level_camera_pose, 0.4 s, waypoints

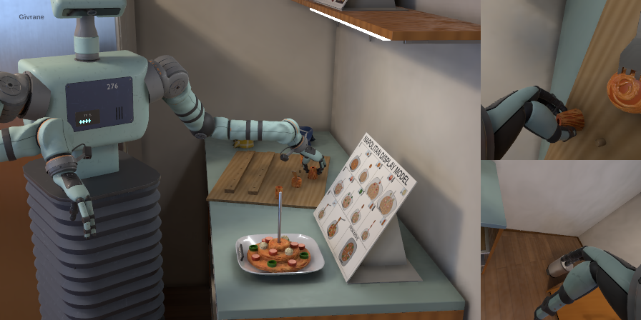R -336 536 1162, 0 100 0, 59 0 -81, 81, tips 13 -10 103, 18 89 104, 3 90 105. L 266 713 2010, 8 88 46, -98 0 17, 25, tips 13 -18 105, 18 -57 106, 3 -54 106. Base. Camera 752, 0 32 95, 100 0 0
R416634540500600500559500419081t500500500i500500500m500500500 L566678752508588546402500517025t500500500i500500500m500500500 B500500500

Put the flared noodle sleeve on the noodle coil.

L566678753508588546402500517008t501490497i500506498m500503498
